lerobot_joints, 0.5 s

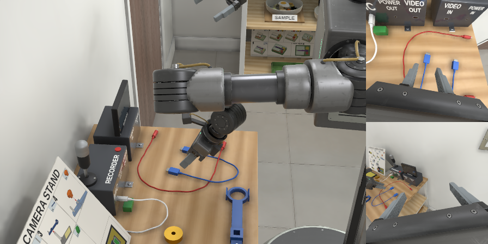R joints -2 69 23 135 -52 -2 -100, 475 -348 314, 73 57 -38, 66 -74 15, 110. L joints 91 14 -123 129 -72 -52 14, 460 128 70, 55 -11 -83, -20 -98 0, 43. Torso joints 730. Camera 241 1253 1042, 16 -79 -59, -98 -18 -2
{"right_j1.pos": -2.1, "right_j2.pos": 68.9, "right_j3.pos": 23.3, "right_j4.pos": 134.8, "right_j5.pos": -51.7, "right_j6.pos": -2.4, "right_j7.pos": -99.6, "right_grip.pos": 100, "left_j1.pos": 91.0, "left_j2.pos": 13.6, "left_j3.pos": -122.8, "left_j4.pos": 129.4, "left_j5.pos": -71.6, "left_j6.pos": -52.5, "left_j7.pos": 14.4, "left_grip.pos": 39, "t1.pos": 729.6}

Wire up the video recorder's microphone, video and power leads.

{"right_j1.pos": -2.2, "right_j2.pos": 68.9, "right_j3.pos": 23.5, "right_j4.pos": 134.8, "right_j5.pos": -51.8, "right_j6.pos": -2.4, "right_j7.pos": -99.6, "right_grip.pos": 100, "left_j1.pos": 82.6, "left_j2.pos": 19.2, "left_j3.pos": -120.3, "left_j4.pos": 116.4, "left_j5.pos": -55.9, "left_j6.pos": -54.1, "left_j7.pos": -11.3, "left_grip.pos": 39, "t1.pos": 729.6}
